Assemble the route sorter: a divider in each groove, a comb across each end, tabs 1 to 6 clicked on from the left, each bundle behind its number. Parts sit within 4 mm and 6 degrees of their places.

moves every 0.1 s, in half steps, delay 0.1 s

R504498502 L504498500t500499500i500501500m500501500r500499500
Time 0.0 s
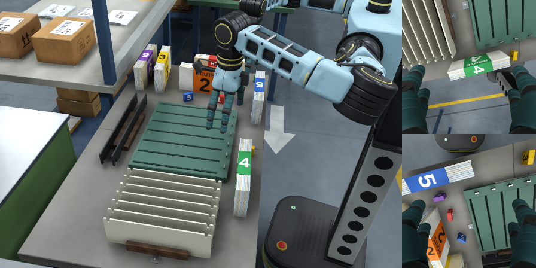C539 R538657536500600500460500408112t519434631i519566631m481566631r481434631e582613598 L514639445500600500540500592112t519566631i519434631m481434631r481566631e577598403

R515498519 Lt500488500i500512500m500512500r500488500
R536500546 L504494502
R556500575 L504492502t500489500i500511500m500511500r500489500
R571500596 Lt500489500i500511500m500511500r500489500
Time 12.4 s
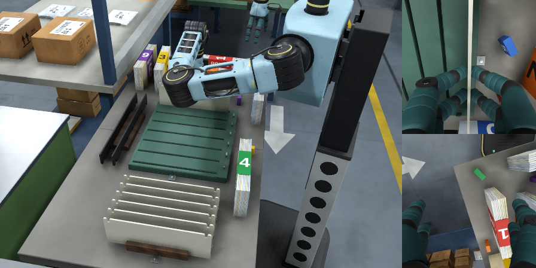C539 R558660617500600500457500410112t519434631i519566631m481566631r481434631e633612627 L494685546500600498517502598000t518507630i519493630m481493631r481507631e486637471

L494516498
hold
hold
hold
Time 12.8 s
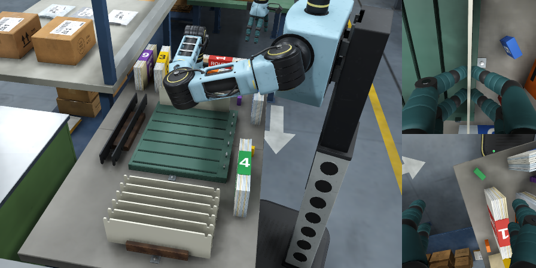C539 R558660617500600500457500410112t519434631i519566631m481566631r481434631e633612627 L494688546500600498517502599000t519507630i519493630m481493630r481507630e487638470

hold
Lt500494498i500510495m500511495r500489495
Lt499500500i500499500m500501500r500501500
Lt500502500i500498500m500498500r500502500
Lt500504500i500496500m500496500r500504500
hold
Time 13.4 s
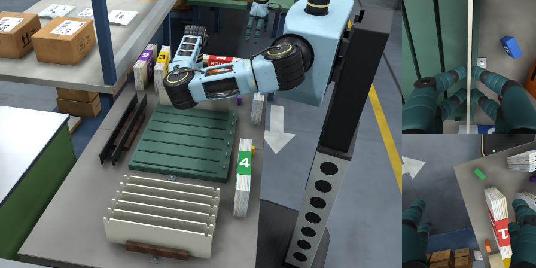C539 R558660617500600500457500410112t519434631i519566631m481566631r481434631e633612627 L494688546500600498517502599002t518509630i519491631m481491631r481509631e486638470

hold
L502500498i500497500m500497500r500503500
Lt500502500r500503500
L502488498
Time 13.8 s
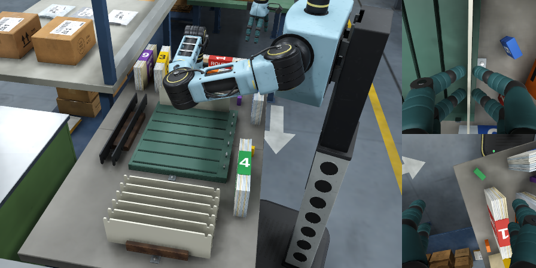C539 R558660617500600500457500410112t519434631i519566631m481566631r481434631e633612627 L494688546500600498517502599008t518512630i519487630m481487631r481513631e487638470

L500464496i500498500m500498500
L499450480t500501501i500499501
L495452452t500501501
L490466417
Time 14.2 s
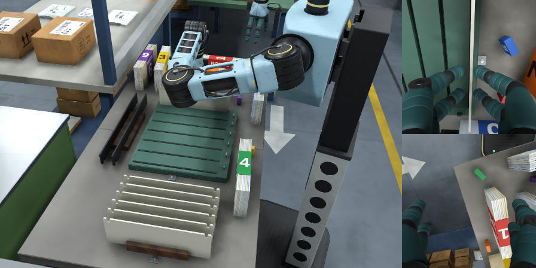C539 R558660617500600500457500410112t519434631i519566631m481566631r481434631e633612627 L494682543500600499517501599012t518514631i519486631m481486631r481514631e485636468

L486480389
L485488375500502498500
L485494367
L485498367
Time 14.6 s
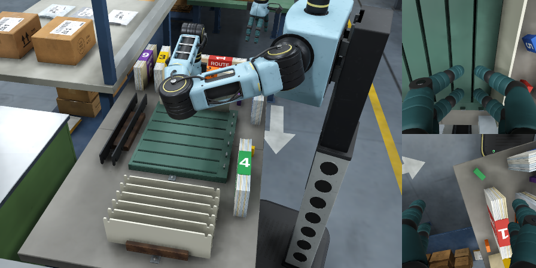C539 R558660617500600500457500410112t519434631i519566631m481566631r481434631e633612627 L491679524500600500518500598012t518515631i519486631m481485631r481514631e485634448

L485500365
L485500367
L485500367
L485500365
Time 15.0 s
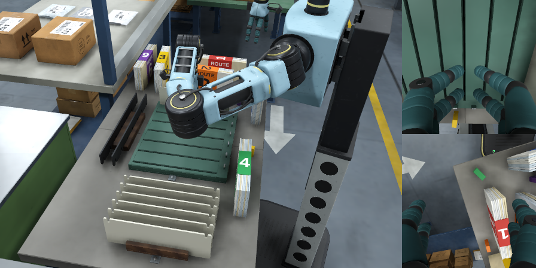C539 R558660617500600500457500410112t519434631i519566631m481566631r481434631e633612627 L488679501500600500518500598012t518515631i519486631m481485631r481514631e493630425

L483500365500500500500
L483500365
L485500367
L485500367
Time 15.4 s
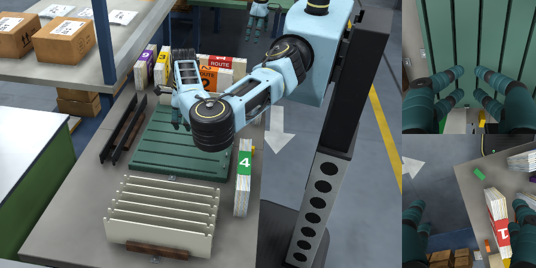C539 R558660617500600500457500410112t519434631i519566631m481566631r481434631e633612627 L485679479500600500518500598012t518515631i519486631m481485631r481514631e509620406

L485500369
L485500369
L485500369e600446461
L485498367
